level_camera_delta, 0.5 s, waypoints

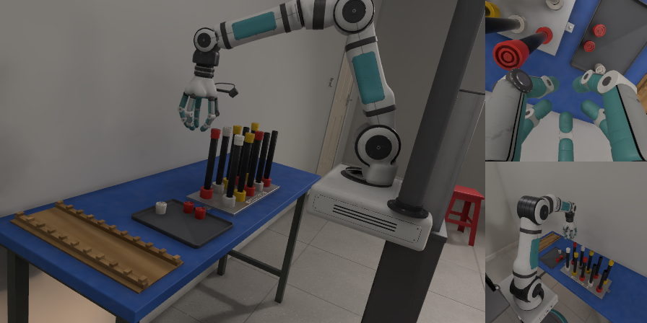R -109 206 1096, 1 100 1, -86 1 -51, 38, tips 0 -27 146, 25 -8 146, 16 22 146, -16 22 146, -25 -8 147. Base. Camera 475, 4 26 96, 99 -17 0

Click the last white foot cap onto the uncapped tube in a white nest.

R447596412499501501501t500500500i500500500m499499500r500500500l500500500 B500500500
